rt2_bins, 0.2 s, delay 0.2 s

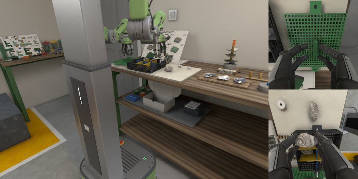R 491 -2 925, -1 -1 -100, -100 -4 1, 47, tips 18 -52 150, 18 11 156, -18 13 156, -18 -51 149. L 514 363 889, 0 0 -100, 4 100 0, 30, tips 18 23 146, 18 -23 146, -18 -23 146, -18 23 147. Base. Camera -502 -716 1180, 65 65 -40, 69 -72 -6

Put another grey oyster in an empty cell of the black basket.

0 129 130 119 128 128 128 164 128 128 128 128 128 128 128 128 128 128 128 128 128 128 128 128 128 128 194 128 128 128 128 128 128 128 128 128 128 128 128 128 128 128
